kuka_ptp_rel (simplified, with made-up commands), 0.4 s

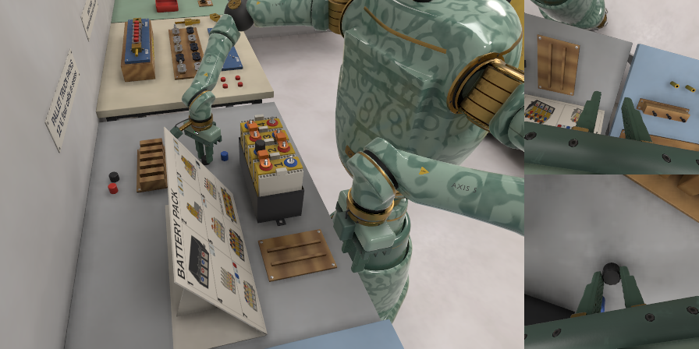R joints 86 48 -114 91 -118 70 -2, 472 -298 25, 1 0 -100, 49 -87 0, 26. L joints 119 70 -118 129 121 -96 77, 364 301 216, 0 0 -100, 17 99 0, 32. Torso joints 354. Base. Camera 675 588 772, -30 -67 -68, -91 40 1

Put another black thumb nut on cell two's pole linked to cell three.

R: PTP_REL {A1 8.18, A2 2.86, A3 -1.13, A4 8.93, A5 0.16, A6 6.33, A7 -9.73}
R: GRIP(0.0)
L: PTP_REL {A1 0.00, A2 0.06, A3 -0.01, A4 0.03, A5 -0.02, A6 0.00, A7 -0.02}
